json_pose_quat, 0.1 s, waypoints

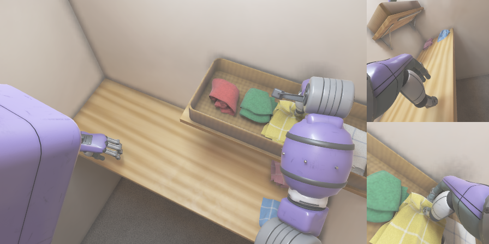R 628 -288 1135, -5 0 -100, 100 0 -5, 0, tips 16 44 122, 21 58 125, 4 57 124, -13 56 122. L 371 210 888, 12 -25 -96, -42 86 -28, 47, tips 15 -16 124, 21 -77 126, 4 -78 126, -13 -78 122. Base. Camera 183 -213 1748, 42 26 -87, 44 -90 -5
{"right": {"position": [0.628, -0.288, 1.135], "rotation": [0.016, -0.707, -0.707, 0.019], "gripper": 0.000, "thumb": [0.016, 0.044, 0.122], "index": [0.021, 0.058, 0.125], "middle": [0.004, 0.057, 0.124], "ring": [-0.013, 0.056, 0.122]}, "left": {"position": [0.371, 0.210, 0.888], "rotation": [0.032, -0.223, 0.965, -0.135], "gripper": 0.047, "thumb": [0.015, -0.016, 0.124], "index": [0.021, -0.077, 0.126], "middle": [0.004, -0.078, 0.126], "ring": [-0.013, -0.078, 0.122]}, "base": [0.000, 0.000, 0.000]}

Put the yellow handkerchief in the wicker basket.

{"right": {"gripper": 0.007, "thumb": [0.015, 0.035, 0.124], "index": [0.021, 0.060, 0.125], "middle": [0.004, 0.061, 0.125], "ring": [-0.013, 0.061, 0.122]}, "left": {"position": [0.370, 0.210, 0.888], "rotation": [0.033, -0.223, 0.966, -0.130], "middle": [0.004, -0.076, 0.126], "ring": [-0.013, -0.079, 0.122]}}
